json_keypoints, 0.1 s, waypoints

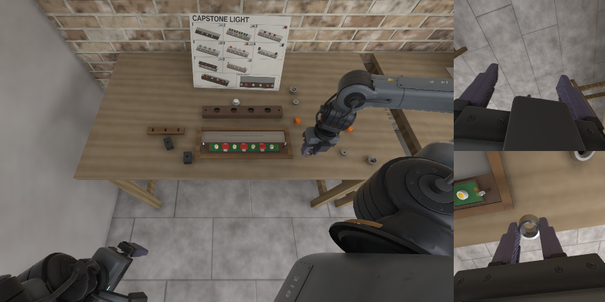R 162 -490 932, -1 0 -100, -78 -62 1, 32. L 340 121 1077, 0 0 -100, 20 -98 0, 94. Base. Head -52 63. Camera 199 -50 1567, 28 -36 -89, -79 -62 0
{"right": {"points": [162.7, -489.8, 1052.5, 181.8, -474.1, 932.2, 141.2, -506.4, 932.7]}, "left": {"points": [340.1, 120.9, 1197.2, 351.0, 64.8, 1077.3, 328.6, 176.6, 1077.2]}, "base": [0.0, 0.0, 0.000], "head": [-0.906, 1.100]}

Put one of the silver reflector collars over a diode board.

{"right": {"points": [294.3, -423.6, 1051.9, 300.9, -417.8, 931.8, 285.3, -430.3, 932.0]}, "left": {"points": [340.3, 120.8, 1197.0, 351.2, 64.7, 1077.1, 328.9, 176.5, 1076.9]}, "base": [0.4, 0.3, 0.000], "head": [-0.888, 1.098]}
